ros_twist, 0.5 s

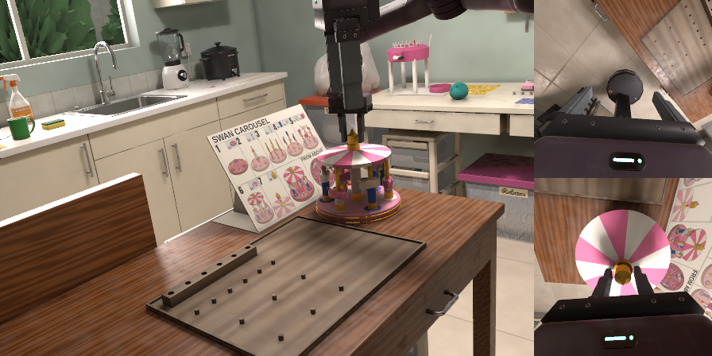R 489 -628 210, 0 0 -100, 94 -35 0, 39. L 444 159 478, 0 0 -100, 21 -98 0, 110. Base. Camera 399 797 586, 23 -92 -31, -97 -20 -13

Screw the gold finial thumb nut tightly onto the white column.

right_twist: {linear: {x: -0.001, y: 0.001, z: 0.000}, angular: {x: -0.01, y: 0.01, z: 2.07}}
right_gripper: {position: 0.039}
left_twist: {linear: {x: 0.000, y: 0.000, z: 0.000}, angular: {x: 0.00, y: 0.00, z: 0.00}}
left_gripper: {position: 0.110}
cmd_vel: {linear: {x: 0.000, y: 0.000}, angular: {z: 0.000}}
